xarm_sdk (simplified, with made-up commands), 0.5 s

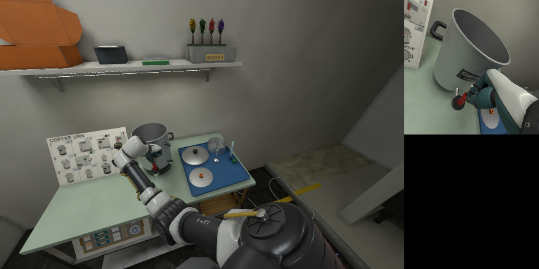R 613 -258 201, 3 -1 -100, 59 -81 2, 0, tips 14 40 125, 17 50 125, 6 43 71, -10 40 63, -21 39 57. Base. Head -46 35. Camera 57 -64 748, 56 -59 -58, -72 -69 1
arm.set_servo_cartesian([613.1, -257.7, 201.2, 178.8, -1.0, 36.2])
arm.set_gripper_position(0)
arm.move_thumb(13.9, 39.6, 124.9)
arm.move_index(16.8, 50.1, 125.2)
arm.move_middle(6.1, 43.2, 71.1)
arm.move_ring(-9.7, 40.1, 63.3)
arm.move_little(-21.3, 39.2, 57.1)
base.move(0.0, 0.0, 0.0)
head.move(-46.0, 34.6)

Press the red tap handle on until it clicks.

arm.set_servo_cartesian([611.2, -257.5, 182.6, 180.0, 0.0, 36.3])
arm.move_thumb(14.8, 46.2, 123.0)
arm.move_index(16.8, 47.1, 124.3)
arm.move_middle(6.1, 43.2, 70.7)
arm.move_ring(-9.7, 41.0, 62.2)
arm.move_little(-20.5, 39.2, 56.9)
base.move(0.0, 0.1, 0.0)
head.move(-45.9, 34.6)
